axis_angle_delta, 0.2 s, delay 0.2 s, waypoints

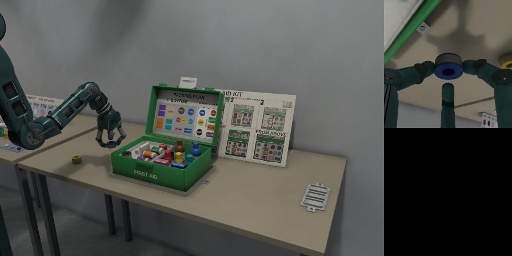R 299 343 907, -13 39 -91, -97 14 20, 35, tips 0 -28 153, 26 15 155, -17 10 153. Base. Camera 680 -907 1391, -3 94 -33, 100 3 -3

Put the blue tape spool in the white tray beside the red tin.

position: 9.8 3.2 3.5; rotation: 0.14 0.21 -0.97 1.1; gripper: 3.2; thumb: 0.0 0.2 -0.1; index: -0.3 -0.1 0.0; middle: -0.1 0.0 0.0
base: 0.0 0.0 0.0
